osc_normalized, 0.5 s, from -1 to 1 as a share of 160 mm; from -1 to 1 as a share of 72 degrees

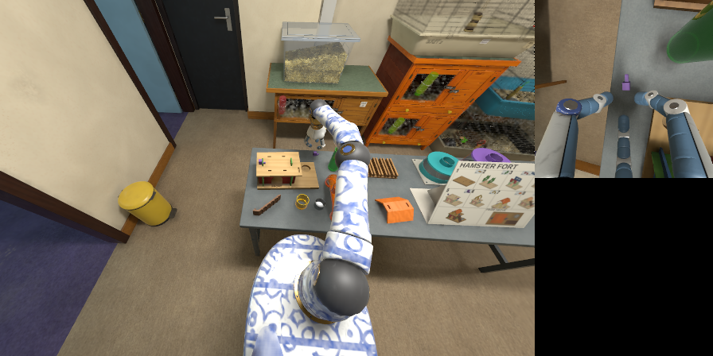R 746 -56 96, 17 -18 -97, -91 35 -22, 36, tips 0 -26 147, 22 13 147, -23 13 146. Base. Camera 13 156 784, 58 4 -82, 7 -100 0

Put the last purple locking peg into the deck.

[0.014, -0.009, -0.131, 0.000, 0.000, 0.000, 0.50, 0.000, 0.000, 0.000, 0.000, 0.000, 0.000, 0.000, 0.000, 0.000, 0.000, 0.000, 0.000]
